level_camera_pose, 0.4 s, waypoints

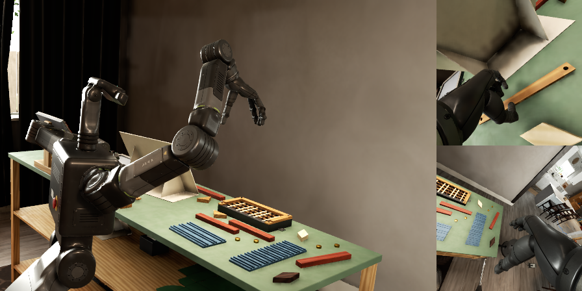R 84 209 1503, 0 100 0, 91 0 42, 96, tips 15 -12 123, 21 106 124, 4 106 125, -13 107 122, -28 104 102. L -424 675 2298, 0 100 0, -68 0 -73, 21, tips 17 -21 106, 17 -72 107, 7 -44 74, -10 -40 66, -22 -39 59. Base. Camera 1572, 1 19 98, 100 -7 0
R521552626500600500591500542096t500500500i500500500m500500500r500500500l500500500 L394669825500600500432500427021t500500500i500500500m500500500r500500500l500500500 B500500500

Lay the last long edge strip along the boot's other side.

L394678824500600500432500427021m500501499
